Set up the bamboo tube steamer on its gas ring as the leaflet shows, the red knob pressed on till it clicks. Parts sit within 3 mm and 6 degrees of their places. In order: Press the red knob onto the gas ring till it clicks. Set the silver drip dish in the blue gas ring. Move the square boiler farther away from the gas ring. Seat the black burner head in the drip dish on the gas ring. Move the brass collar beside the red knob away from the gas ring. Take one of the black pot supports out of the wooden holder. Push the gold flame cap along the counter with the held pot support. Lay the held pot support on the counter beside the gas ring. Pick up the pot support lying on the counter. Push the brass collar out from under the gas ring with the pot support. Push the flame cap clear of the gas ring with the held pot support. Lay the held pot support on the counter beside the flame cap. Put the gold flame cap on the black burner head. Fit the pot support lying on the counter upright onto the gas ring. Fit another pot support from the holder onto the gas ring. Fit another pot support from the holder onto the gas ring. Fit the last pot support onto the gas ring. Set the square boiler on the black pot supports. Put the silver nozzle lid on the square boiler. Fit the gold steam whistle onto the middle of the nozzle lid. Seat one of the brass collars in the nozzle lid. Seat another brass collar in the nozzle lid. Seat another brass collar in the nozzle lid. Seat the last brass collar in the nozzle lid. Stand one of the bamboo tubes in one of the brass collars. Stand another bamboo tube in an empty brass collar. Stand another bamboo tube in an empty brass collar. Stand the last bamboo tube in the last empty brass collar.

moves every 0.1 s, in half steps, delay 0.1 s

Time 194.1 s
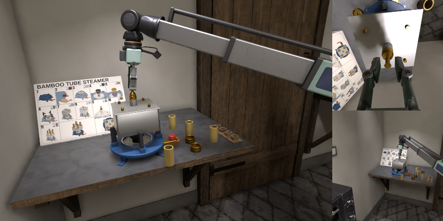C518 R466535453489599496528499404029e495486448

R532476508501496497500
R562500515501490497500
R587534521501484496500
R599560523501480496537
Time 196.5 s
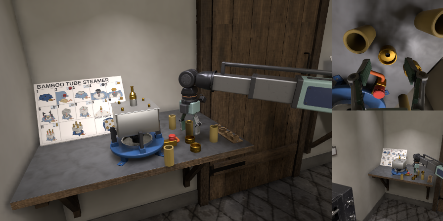C518 R522591466500600500572500431066e544536455

R499540498
R498542501
R500536500
R500528500
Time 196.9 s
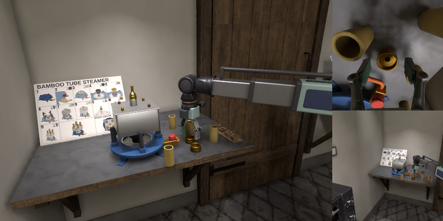C518 R521598466501600500572500431066e543542455

R500516500
hold
hold
R500500500500500500460
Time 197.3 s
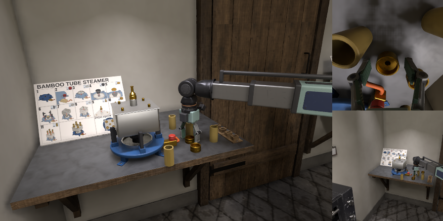C518 R521600466501600500572500431066e543544455

R500500500500500500460
R500500500500500500460
R500500500500500500460
R500500500498500501490
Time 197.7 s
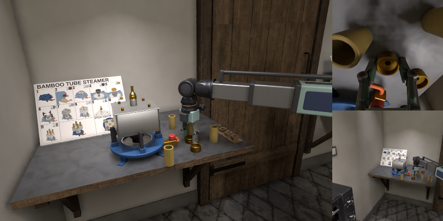C518 R521600466501600500572500431043e543544455

R500500500498500501490
R500500500500500500490
hold
hold
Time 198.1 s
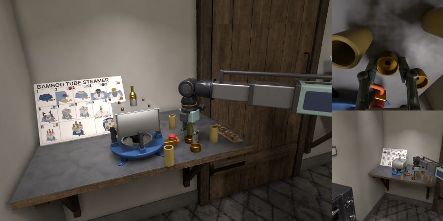C518 R521600466500600500572499431043e544544455

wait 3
R500480500
R500456500
R499422498
R497396497
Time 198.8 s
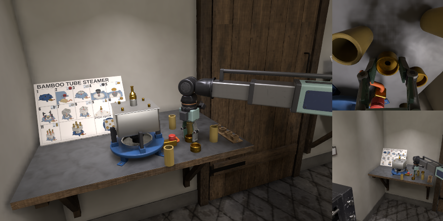C518 R521597466500600500572500431043e543541455

R492378494
R487370492
R480370486
R471372478
